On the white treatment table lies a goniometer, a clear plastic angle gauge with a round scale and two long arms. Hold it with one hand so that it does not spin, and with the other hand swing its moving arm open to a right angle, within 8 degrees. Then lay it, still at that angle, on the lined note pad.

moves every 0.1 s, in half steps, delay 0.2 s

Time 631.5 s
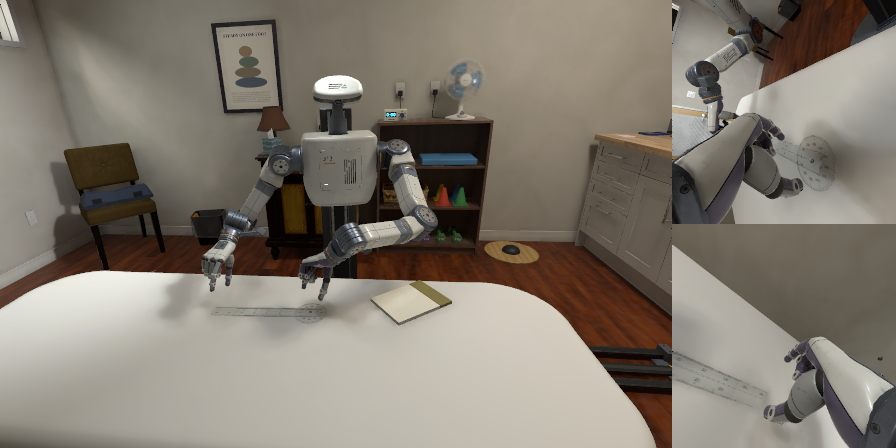C522 R405638481489593464482463409050t515502624i515592625m506544574r490540566l479539560e394633596 L476643476469591474566501425044t515494624i515413625m506456574r490460566l479461560e565608520

L500560496
L500536498
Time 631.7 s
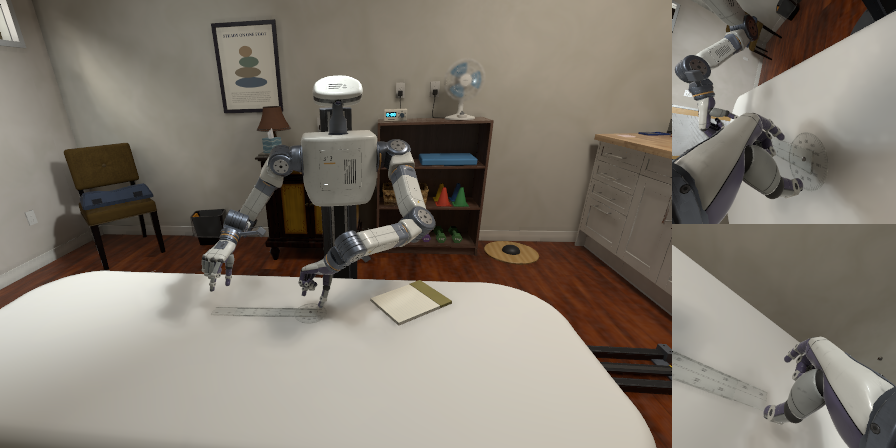C522 R405638481489593464482463409050t515502624i515592625m506544574r490540566l479539560e394633596 L476650475469592474566501425044t515494624i515413625m506456574r490460566l479461560e563610521

L500518500
L500510500
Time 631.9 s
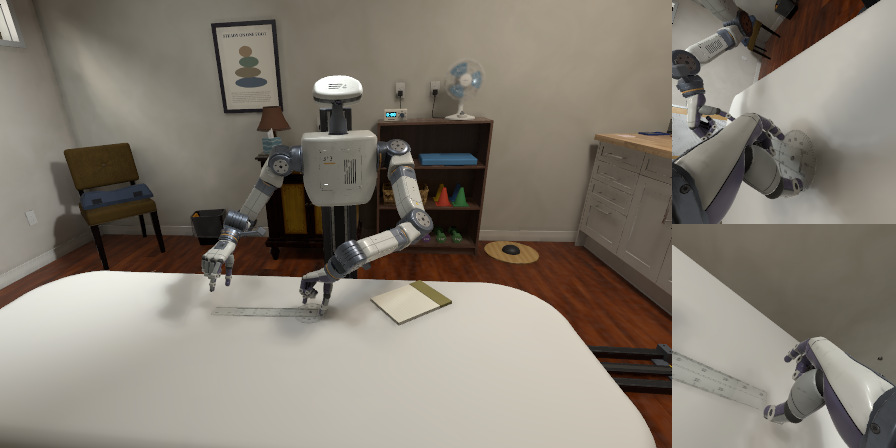C522 R405638481489593464482463409050t515502624i515592625m506544574r490540566l479539560e394633596 L476656474469592474566501425044t515494624i515413625m506456574r490460566l479461560e562612522

L500508500
L500510500
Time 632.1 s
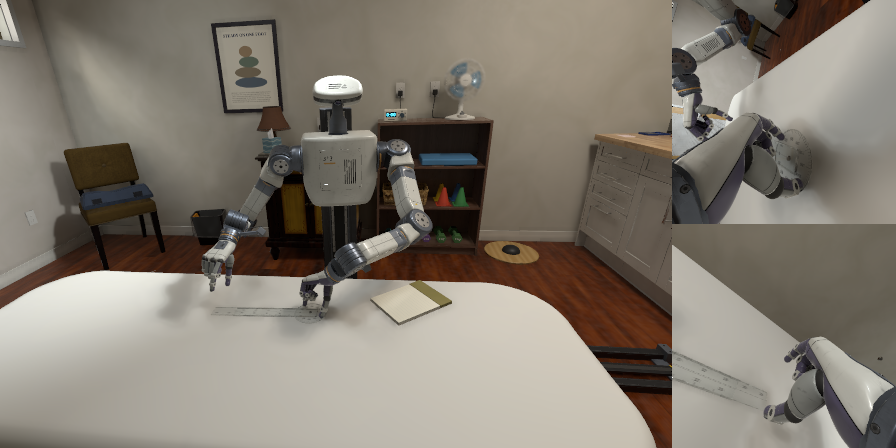C522 R405638481489593464482463409050t515502624i515592625m506544574r490540566l479539560e394633596 L476657474469591474566501425044t515494624i515413625m506456574r490460566l479461560e561613523

hold
Lt501499500
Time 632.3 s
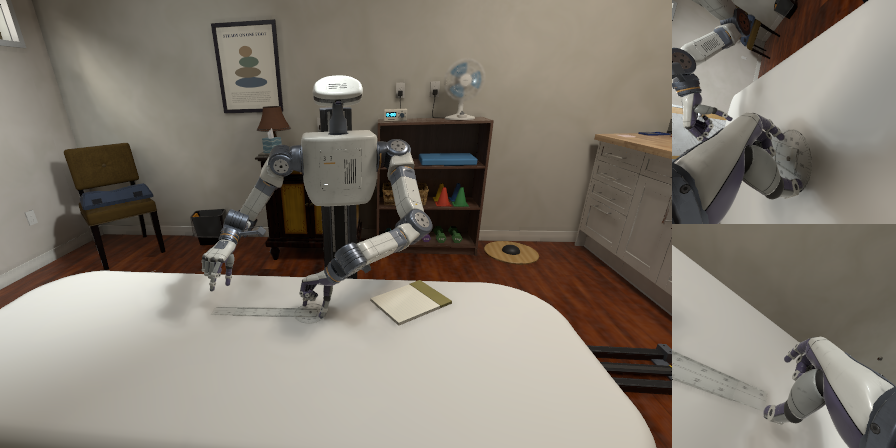C522 R405638481489593464482463409050t515502624i515592625m506544574r490540566l479539560e394633596 L476657474469591473566501425045t514494624i515413625m506456574r490460566l479461560e561613523

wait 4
R498534496
R496564492 Lt502498500
